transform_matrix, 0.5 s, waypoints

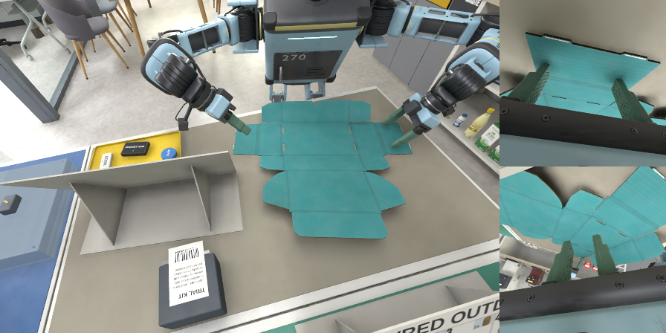R 590 -225 148, -2 63 -78, -75 -52 -40, 29. L 482 244 18, -2 -50 -86, 100 -3 0, 89. Base. Camera 1064 -154 587, -61 -8 -78, -5 100 -7
right matrix: 0.661 -0.750 -0.023 0.590 -0.573 -0.523 0.631 -0.225 -0.486 -0.404 -0.775 0.148; gripper: 0.029
left matrix: 0.025 1.000 -0.016 0.482 0.863 -0.030 -0.505 0.244 -0.505 -0.001 -0.863 0.018; gripper: 0.089
base: 0.000 0.000 0.000

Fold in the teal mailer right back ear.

right matrix: 0.640 -0.769 0.000 0.598 -0.570 -0.474 0.672 -0.222 -0.516 -0.430 -0.741 0.094; gripper: 0.000
left matrix: 0.020 1.000 -0.024 0.482 0.867 -0.030 -0.498 0.245 -0.498 -0.011 -0.867 0.010
